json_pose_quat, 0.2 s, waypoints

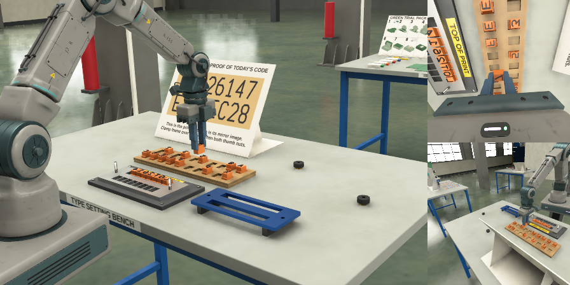R 606 -81 88, 1 -1 -100, 98 -20 1, 21. Base. Camera -609 -857 535, 82 49 -29, 50 -86 -5
{"arm": {"position": [0.606, -0.081, 0.088], "rotation": [0.006, 0.774, 0.633, 0.001], "gripper": 0.021}, "base": [0.000, 0.000, 0.000]}

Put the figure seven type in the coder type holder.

{"arm": {"position": [0.573, -0.041, 0.089], "rotation": [0.005, 0.772, 0.635, -0.001], "gripper": 0.000}}
